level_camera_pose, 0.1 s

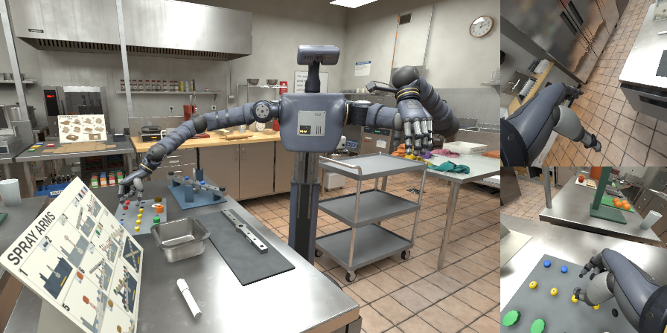R -458 411 977, 10 92 -38, -98 1 -22, 17, tips 15 24 124, 15 69 126, 6 44 74, -10 40 66, -21 39 60. L 444 146 775, 0 100 0, 16 0 99, 96, tips 15 12 123, 21 -106 124, 4 -106 125, -13 -107 122, -28 -104 102. Base. Camera 1392, 0 26 97, 100 -1 0
R386603494510592462402501478017t500500500i500500500m500500500r500500500l500500500 L611537444500600500516500599096t500500500i500500500m500500500r500500500l500500500 B500500500

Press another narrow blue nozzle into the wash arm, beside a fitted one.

R383607487510591459402500478017t500500501m500499500l500501499
